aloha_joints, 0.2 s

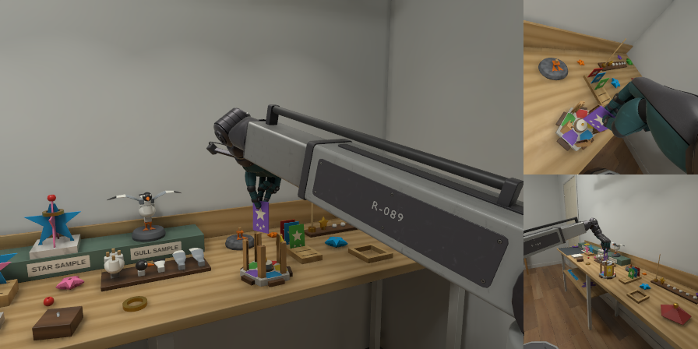R joints -2 104 155 -36 -93 70, 711 -76 1006, 0 -1 -100, 29 -96 1, 0, tips 15 40 121, 23 54 121, 7 53 122, -8 28 64, -17 31 56. Torso joints 555. Base. Camera -6 426 1216, 81 -57 -15, -58 -81 -2
[-0.043, 1.811, 0.155, -0.629, -1.620, 1.229, 0.00, 0.015, 0.040, 0.121, 0.023, 0.054, 0.121, 0.007, 0.053, 0.122, -0.008, 0.028, 0.064, -0.017, 0.031, 0.056, 0.555, 0.000, 0.000, 0.000]

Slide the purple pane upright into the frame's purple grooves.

[-0.077, 1.799, 0.163, -0.645, -1.696, 1.341, 0.00, 0.017, 0.053, 0.116, 0.022, 0.049, 0.119, 0.006, 0.047, 0.119, -0.008, 0.028, 0.064, -0.016, 0.031, 0.058, 0.554, 0.000, 0.000, 0.000]
